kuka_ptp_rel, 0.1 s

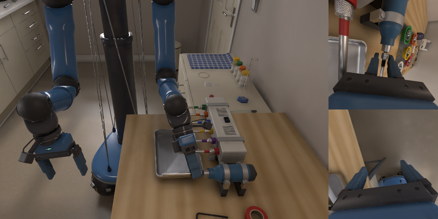R joints 3 34 87 9 -108 -166, 652 -212 956, 21 13 -97, -21 -96 -18, 94. L joints -8 24 87 -14 -65 -86, 726 173 932, 72 12 -68, 69 -14 71, 27. Torso joints 660. Camera 1108 -27 1520, -76 19 -62, 23 97 1

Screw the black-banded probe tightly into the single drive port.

R: PTP_REL {A1 -0.02, A2 -0.04, A3 0.14, A4 -0.01, A5 -0.07, A6 0.02}
L: PTP_REL {A1 0.03, A2 -0.14, A3 0.23, A4 0.00, A5 0.08, A6 0.13}
